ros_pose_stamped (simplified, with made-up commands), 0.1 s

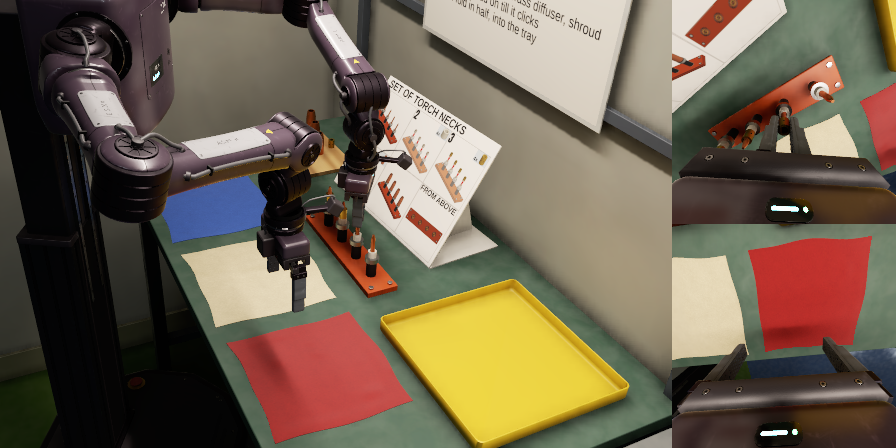R 400 -244 161, 0 0 -100, 49 -87 0, 110. L 511 62 113, 0 0 -100, -10 -99 0, 15. Base. Camera 550 -1287 970, -5 84 -54, 100 8 3
right_pose: {position: {x: 0.3999, y: -0.2443, z: 0.1608}, orientation: {x: -0.968, y: -0.251, z: -0.001, w: 0.001}}
right_gripper: {position: 0.1100}
left_pose: {position: {x: 0.5112, y: 0.0615, z: 0.1126}, orientation: {x: 0.999, y: -0.051, z: -0.001, w: 0.000}}
left_gripper: {position: 0.0154}
base: {forward: 0.0000, left: 0.0000, turn_left: 0.000}

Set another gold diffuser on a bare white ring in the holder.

right_pose: {position: {x: 0.3999, y: -0.2441, z: 0.1608}, orientation: {x: -0.968, y: -0.251, z: -0.001, w: 0.000}}
left_pose: {position: {x: 0.5110, y: 0.0621, z: 0.1069}, orientation: {x: 0.999, y: -0.051, z: -0.001, w: 0.000}}
left_gripper: {position: 0.0126}
